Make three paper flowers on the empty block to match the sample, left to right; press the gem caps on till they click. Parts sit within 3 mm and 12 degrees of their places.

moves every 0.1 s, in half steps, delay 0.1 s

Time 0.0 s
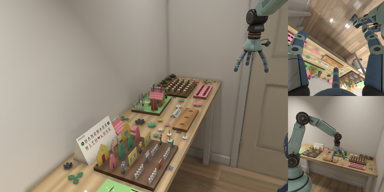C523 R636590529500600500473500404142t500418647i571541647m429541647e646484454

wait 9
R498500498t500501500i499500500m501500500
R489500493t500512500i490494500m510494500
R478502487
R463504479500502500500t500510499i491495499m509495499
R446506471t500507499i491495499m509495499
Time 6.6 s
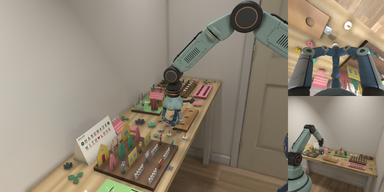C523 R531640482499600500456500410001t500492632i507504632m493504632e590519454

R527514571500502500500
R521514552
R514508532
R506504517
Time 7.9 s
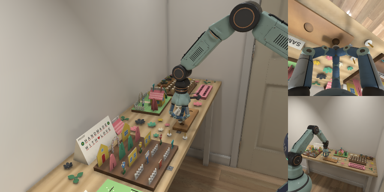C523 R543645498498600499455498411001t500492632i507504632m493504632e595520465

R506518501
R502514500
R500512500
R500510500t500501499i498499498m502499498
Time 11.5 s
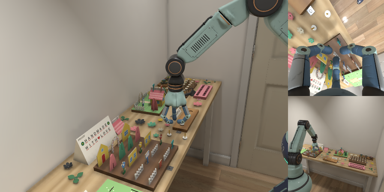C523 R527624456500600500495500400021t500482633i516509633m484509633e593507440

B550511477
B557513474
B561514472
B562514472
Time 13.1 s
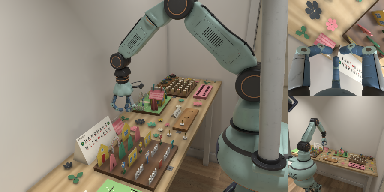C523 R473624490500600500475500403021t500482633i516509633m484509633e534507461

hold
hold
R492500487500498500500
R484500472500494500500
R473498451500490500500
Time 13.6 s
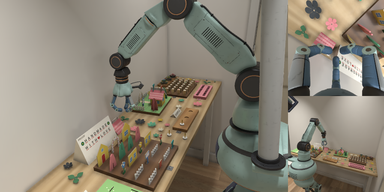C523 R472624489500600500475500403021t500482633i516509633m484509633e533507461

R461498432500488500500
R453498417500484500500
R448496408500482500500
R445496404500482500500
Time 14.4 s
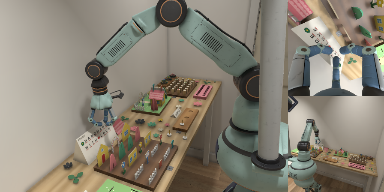C523 R452623454500600500499500400021t500482633i516509633m484509633e523512445

R447512404500482500500
R445518404498482500500
R448526410498482500500
R451538416500480502500
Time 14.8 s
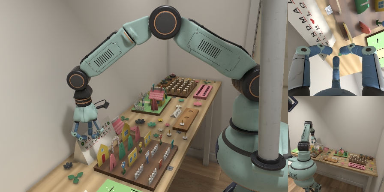C523 R440626433501600500513500401021t500482633i516509633m484509633e515521435

R458550425500482502500
R468560444498486502500
R477564463498486502500
R488552481500490502500
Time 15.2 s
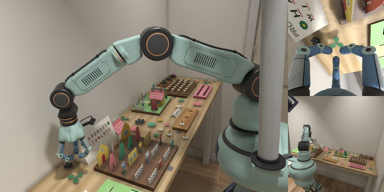C523 R430636417500600500526500403021t500482633i516509633m484509633e508535427

R497536492500494500500
R500520498
hold
hold
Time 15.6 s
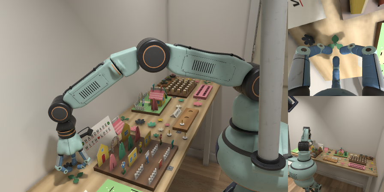C523 R429645414500600500531500405021t500482633i516509633m484509633e505542425

hold
R498510498
R496522499
R496534499
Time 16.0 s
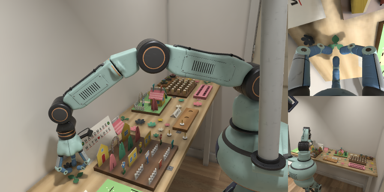C523 R429646414500600500531500405021t500482633i516509633m484509633e505543425

R496540501500498502500
R498538500
R500528500
R500520500
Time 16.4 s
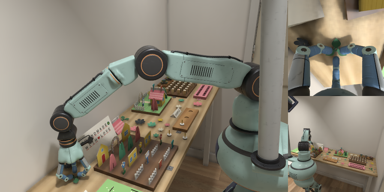C523 R428654414500600500532500405021t500482633i516509633m484509633e504549425

R500514500t500506500i496498500m504497500
R500508500
Rt500506500i496498500m504497500
Rt500505500i496497500m504497500
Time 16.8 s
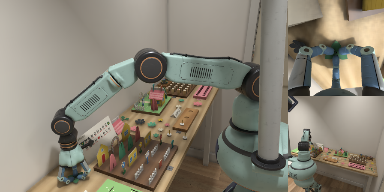C523 R428657414499600500532500405013t500486633i513508633m487508633e503551424

Rt500505500i496497500m504497500
Rt500500499i496497500m504497500
Rt500502498i498498498m502498498
R500502500t500504496i496497496m504497496
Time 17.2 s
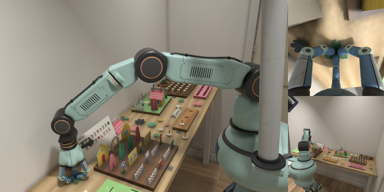C523 R428656414499600500532500405009t500488634i511506634m489506634e503551424

R500492500i497498496m504498496
R500478500500504500500t500504497
R502456502500514500500t500503498i497498498m503498498
R507440505500522500500
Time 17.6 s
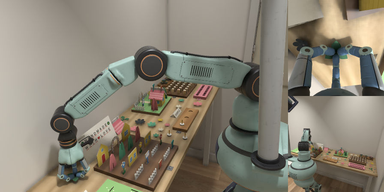C523 R428652415499600500527501404009t500488633i511506632m489506633e504547425

R518428512500530500500
R527424521498534498500
R536426532498536498500
R545436538500536498500
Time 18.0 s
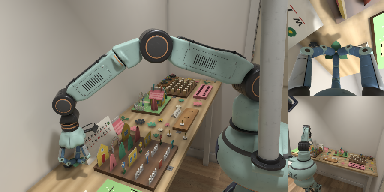C523 R432638418499600500506500400009t500488633i511506633m489506633e508535427

R554446541500536500500t500504498m503498497
R559454547500538500500m504498497
R563462552500538498500
R565470554500536498500i496498497m504497497
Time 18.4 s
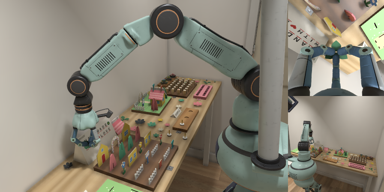C523 R445626427499600500478499402009t500488633i511506633m489506633e517518432

R565478554500536498500
R567484554500536498500
R570490556502536498500t500503498i497498498m503498498
R570494556502536498500
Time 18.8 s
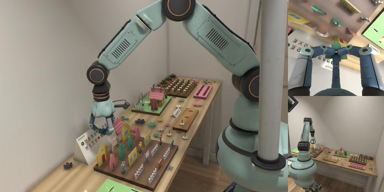C523 R459622439499600500452499412009t500488634i511507632m489506633e527506438

R567498554500536498500
R568500556500536498500
R570504556500536500500
R568506556500536500500
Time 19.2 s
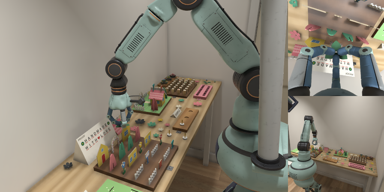C523 R475621451500600500430500428009t500488633i511507632m489506633e536499443

R570510556500536498500
R568512556500536498500
R568514556502536500500
R568514556502536500500
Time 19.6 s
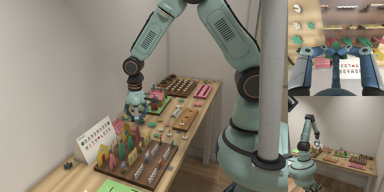C523 R490624463499600499413499450009t500488633i511507632m489506633e544495448

R567516554500536498500
R567518554500536498500
R568520556502536500500
R567522554502536500500
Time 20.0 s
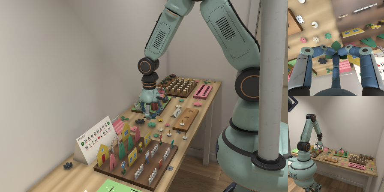C523 R505627475500600500403499476009t500488633i511507632m489506633e549493454

R567522552500536498500
R567522554500536498500
R565522554500536500500
R567524554500536500500
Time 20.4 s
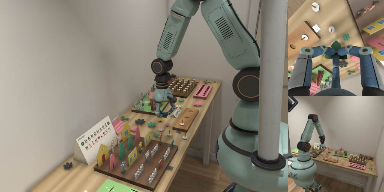C523 R520632487500600499400500503009t500488633i511507632m489506633e552493460

R567524554502536498500
R565524554502536498500
R563522552502534500500
R559518547502532500500t500504497m504497497
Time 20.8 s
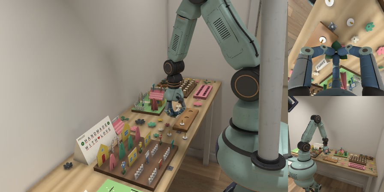C523 R534637498499600500405500531009t500488633i511507632m489506633e555495469

R545512535500524498500
R529508522500516498500m503497497
R513504510t500503498i498498499m503498498
hold
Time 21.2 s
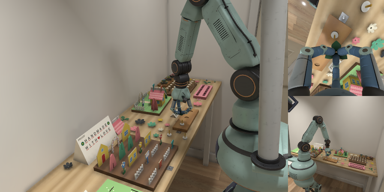C523 R543640505500600499411500546009t500488633i511507632m489506633e558497475

R500500500
hold
R500500498
R500502488
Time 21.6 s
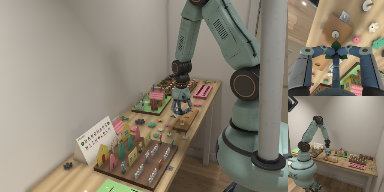C523 R543640505500600500411500545009t500488633i511507633m489506633e558497476

R503506475
R504510467
R504514469500502502500
R503518479
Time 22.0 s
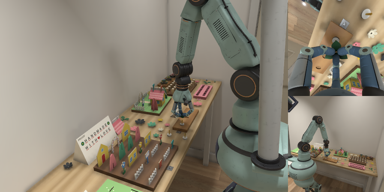C523 R544642499500600500411500546009t500488633i511506633m489507633e557497475

R503518492500500500500
R500516500
R500514500
R500514500
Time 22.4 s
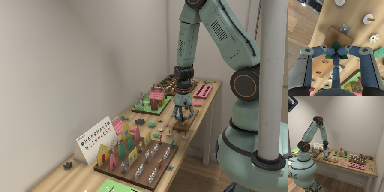C523 R544645498500600500411500546009t500488633i511506633m489507633e556498476

R500514500
R500516500
R500518500
R500516500
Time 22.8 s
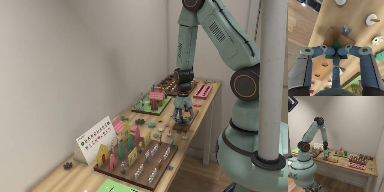C523 R544649498500600500411500546009t500488633i511506633m489507633e554501479

R500514500t500502498m502498498
Rt500501499i499500499m501499499
Rt500499500i501501500m499501500
Rt500497500i503502500m497502500
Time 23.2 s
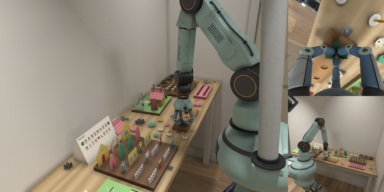C523 R544651498500600500411500546009t500488633i511506633m489506633e552503481

Rt500495500i504502500m496502500
Ri503501500m497501500
hold
hold
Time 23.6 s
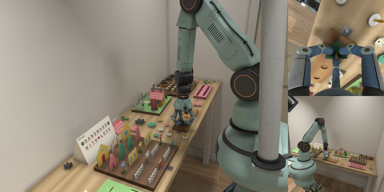C523 R544651498500600500411500546017t500483633i515508633m486508633e552503481

Rt500500499
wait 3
R500490500
R500478500
R498468500
R494464503500496500500t500494500i505503500m495503500
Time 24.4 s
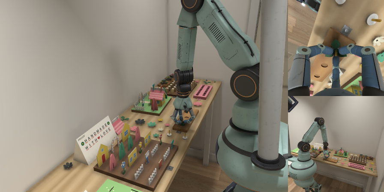C523 R544648498500600500411500546017t500483632i515508633m486508633e554501479

R479468507500490500500t500484500i513508500m487508500
R459476511500482500500
R436484518500474500500
R420486524500470500500t500497500
